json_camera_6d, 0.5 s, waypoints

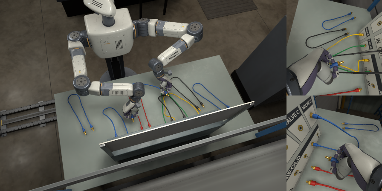R -67 142 1310, 30 71 64, -95 27 15, 2, tips 18 34 106, 18 58 108, 7 45 63, -10 42 56, -22 42 51. L 146 -10 1345, -8 94 32, -74 16 -66, 3, tips 19 -33 107, 18 -56 109, 7 -45 63, -10 -42 56, -22 -41 51. Base. Camera 1350, 2 -39 -92
{"right": {"position": [-0.067, 0.142, 1.310], "rotation": [0.069, 0.656, -0.752, -0.953, 0.267, 0.146], "gripper": 0.002, "thumb": [0.018, 0.034, 0.106], "index": [0.018, 0.058, 0.108], "middle": [0.007, 0.045, 0.063], "ring": [-0.010, 0.042, 0.056], "little": [-0.022, 0.042, 0.051]}, "left": {"position": [0.146, -0.010, 1.345], "rotation": [0.670, 0.291, -0.683, -0.738, 0.158, -0.656], "gripper": 0.003, "thumb": [0.019, -0.033, 0.107], "index": [0.018, -0.056, 0.109], "middle": [0.007, -0.045, 0.063], "ring": [-0.010, -0.042, 0.056], "little": [-0.022, -0.041, 0.051]}, "base": [0.000, 0.000, 0.000]}

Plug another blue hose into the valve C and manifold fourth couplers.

{"right": {"position": [-0.157, 0.156, 1.226], "rotation": [-0.045, 0.721, -0.691, -0.806, 0.383, 0.452], "gripper": 0.000, "thumb": [0.020, 0.055, 0.093], "index": [0.023, 0.037, 0.093], "middle": [0.007, 0.045, 0.063], "ring": [-0.010, 0.042, 0.057], "little": [-0.021, 0.041, 0.052]}, "left": {"position": [0.051, 0.059, 1.295], "rotation": [0.582, 0.471, -0.663, -0.794, 0.150, -0.589], "gripper": 0.000, "thumb": [0.021, -0.056, 0.092], "index": [0.025, -0.032, 0.091], "middle": [0.007, -0.045, 0.063], "ring": [-0.010, -0.042, 0.056], "little": [-0.021, -0.040, 0.052]}, "base": [0.000, 0.001, 0.000]}
